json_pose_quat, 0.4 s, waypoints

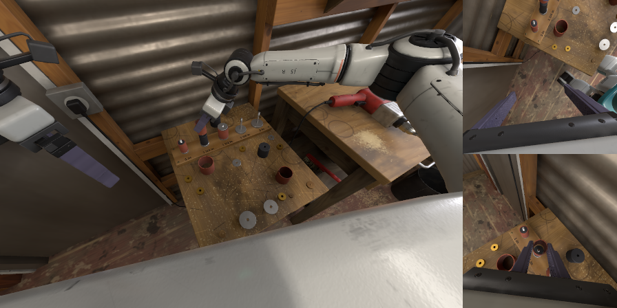R 563 9 880, 25 46 -85, 88 -48 0, 36. L 370 250 989, 0 0 -100, -64 -77 0, 128. Base. Head -12 55. Camera 140 -15 1275, 56 -12 -82, -21 -98 0
{"right": {"position": [0.563, 0.009, 0.880], "rotation": [0.141, -0.827, -0.489, -0.237], "gripper": 0.036}, "left": {"position": [0.370, 0.250, 0.989], "rotation": [0.000, -0.940, 0.342, 0.001], "gripper": 0.128}, "base": [0.000, 0.000, 0.000], "head": [-0.209, 0.958]}

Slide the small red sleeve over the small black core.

{"right": {"position": [0.562, 0.009, 0.873], "rotation": [0.141, -0.827, -0.491, -0.235], "gripper": 0.033}, "head": [-0.211, 0.958]}
